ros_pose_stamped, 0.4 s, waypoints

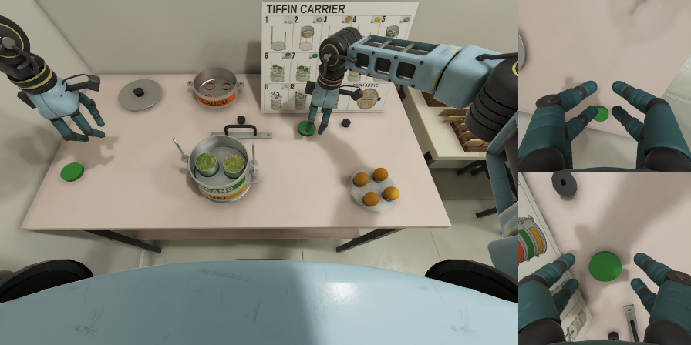R 565 -174 59, 0 0 -100, -97 24 0, 70, tips 19 -43 131, 19 43 131, -19 43 131, -19 -44 131. L 443 400 161, 0 0 -100, -95 -32 0, 17, tips 18 17 131, 19 -17 131, -19 -17 131, -19 17 131. Base. Head 0 63. Camera 117 1 575, 45 0 -89, 0 -100 0
right_pose: {position: {x: 0.5653, y: -0.1740, z: 0.0585}, orientation: {x: 0.616, y: -0.788, z: 0.000, w: 0.002}}
right_gripper: {position: 0.0703}
right_thumb: {thumb_x: 0.0186, thumb_y: -0.0433, thumb_z: 0.1313}
right_index: {index_x: 0.0186, index_y: 0.0432, index_z: 0.1312}
right_middle: {middle_x: -0.0186, middle_y: 0.0434, middle_z: 0.1308}
right_ring: {ring_x: -0.0186, ring_y: -0.0436, ring_z: 0.1310}
left_pose: {position: {x: 0.4429, y: 0.3999, z: 0.1606}, orientation: {x: -0.811, y: 0.585, z: -0.001, w: 0.000}}
left_gripper: {position: 0.0173}
left_thumb: {thumb_x: 0.0183, thumb_y: 0.0168, thumb_z: 0.1314}
left_index: {index_x: 0.0186, index_y: -0.0167, index_z: 0.1308}
left_middle: {middle_x: -0.0186, middle_y: -0.0167, middle_z: 0.1309}
left_ring: {ring_x: -0.0186, ring_y: 0.0172, ring_z: 0.1311}
base: {forward: 0.0000, left: 0.0000, turn_left: 0.000}
head: {pan: 0.000, tilt: 1.098}

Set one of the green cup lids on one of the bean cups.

right_pose: {position: {x: 0.5639, y: -0.1737, z: 0.0147}, orientation: {x: 0.616, y: -0.788, z: 0.000, w: 0.002}}
right_gripper: {position: 0.0706}
right_thumb: {thumb_x: 0.0186, thumb_y: -0.0435, thumb_z: 0.1313}
right_index: {index_x: 0.0186, index_y: 0.0436, index_z: 0.1312}
right_middle: {middle_x: -0.0186, middle_y: 0.0437, middle_z: 0.1307}
right_ring: {ring_x: -0.0186, ring_y: -0.0440, ring_z: 0.1310}
left_pose: {position: {x: 0.4430, y: 0.3998, z: 0.1606}, orientation: {x: -0.811, y: 0.585, z: -0.001, w: 0.001}}
left_thumb: {thumb_x: 0.0184, thumb_y: 0.0167, thumb_z: 0.1315}
left_index: {index_x: 0.0186, index_y: -0.0168, index_z: 0.1307}
left_middle: {middle_x: -0.0186, middle_y: -0.0168, middle_z: 0.1308}
left_ring: {ring_x: -0.0186, ring_y: 0.0182, ring_z: 0.1311}
head: {pan: -0.001, tilt: 1.095}
